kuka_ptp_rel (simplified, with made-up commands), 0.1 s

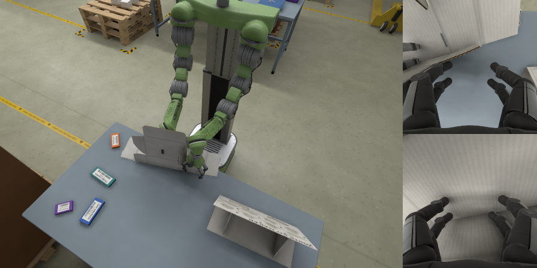R joints -19 9 38 49 28 -102 -41, 590 -39 820, 21 0 -98, -3 100 -1, 90, tips 17 -46 146, 18 60 145, -18 45 147, -18 -44 146. L joints -5 15 36 56 43 -125 -43, 607 158 883, 12 0 -99, 2 100 0, 70, tips 18 46 146, 18 -41 148, -18 -44 147, -18 45 146. Torso joints 734. Base. Camera 1080 415 1959, -54 -25 -80, -46 89 2

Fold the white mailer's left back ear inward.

R: PTP_REL {A1 0.02, A2 -0.05, A3 -0.01, A4 0.03, A5 -0.02, A6 0.05, A7 -0.04}
R: GRIP(41.8)
R: SET_thumb({thumb_x 0.2, thumb_y 11.9, thumb_z -3.3})
R: SET_index({index_x 0.0, index_y -18.3, index_z -2.7})
R: SET_middle({middle_x 0.0, middle_y -17.8, middle_z -6.1})
R: SET_ring({ring_x 0.0, ring_y 16.5, ring_z -6.0})
L: PTP_REL {A1 -1.10, A2 -2.77, A3 3.24, A4 1.92, A5 1.44, A6 -2.52, A7 2.63}
L: GRIP(89.7)
L: SET_index({index_x 0.0, index_y -1.5, index_z -0.2})
SET_base({forward 0.2, left 0.0, turn_left 0.06})
